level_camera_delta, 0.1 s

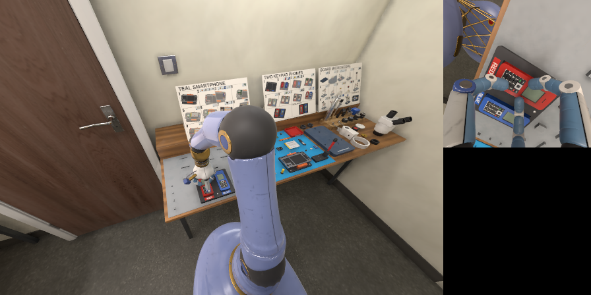R -74 618 382, 4 99 -12, -34 13 93, 36, tips 0 -24 133, 21 17 137, -21 17 137. Base. Camera 647, 0 69 72, 100 0 0

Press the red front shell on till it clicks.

R500495500507499502498t500500499i500497497m500497497 B500500500
